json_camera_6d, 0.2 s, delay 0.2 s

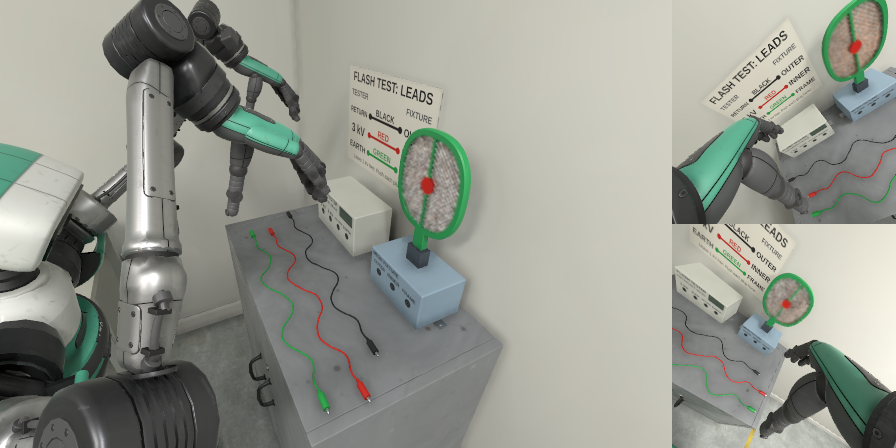R -85 -36 462, 0 84 54, 88 -26 39, 96, tips 15 -12 123, 21 106 124, 4 106 125, -13 107 122, -28 104 102. L -147 -240 758, 0 84 54, -88 26 -39, 96, tips 15 12 123, 21 -106 124, 4 -106 125, -13 -107 122, -28 -104 102. Base. Camera 1507, 0 -84 -54
{"right": {"position": [-0.085, -0.036, 0.462], "rotation": [-0.469, -0.479, 0.742, 0.883, -0.257, 0.393], "gripper": 0.096, "thumb": [0.015, -0.012, 0.123], "index": [0.021, 0.106, 0.124], "middle": [0.004, 0.106, 0.125], "ring": [-0.013, 0.107, 0.122], "little": [-0.028, 0.104, 0.102]}, "left": {"position": [-0.147, -0.240, 0.758], "rotation": [0.468, 0.480, -0.742, -0.884, 0.255, -0.393], "gripper": 0.096, "thumb": [0.015, 0.012, 0.123], "index": [0.021, -0.106, 0.124], "middle": [0.004, -0.106, 0.125], "ring": [-0.013, -0.107, 0.122], "little": [-0.028, -0.104, 0.102]}, "base": [0.000, 0.000, 0.000]}

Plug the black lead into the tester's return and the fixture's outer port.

{"right": {"position": [-0.078, -0.035, 0.466], "rotation": [-0.469, -0.479, 0.742, 0.883, -0.250, 0.397], "gripper": 0.096, "thumb": [0.015, -0.012, 0.123], "index": [0.021, 0.106, 0.124], "middle": [0.004, 0.106, 0.125], "ring": [-0.013, 0.107, 0.122], "little": [-0.028, 0.104, 0.102]}, "left": {"position": [-0.139, -0.238, 0.763], "rotation": [0.469, 0.480, -0.742, -0.883, 0.249, -0.397], "gripper": 0.096, "thumb": [0.015, 0.012, 0.123], "index": [0.021, -0.106, 0.124], "middle": [0.004, -0.106, 0.125], "ring": [-0.013, -0.107, 0.122], "little": [-0.028, -0.104, 0.102]}, "base": [-0.008, 0.006, -0.021]}
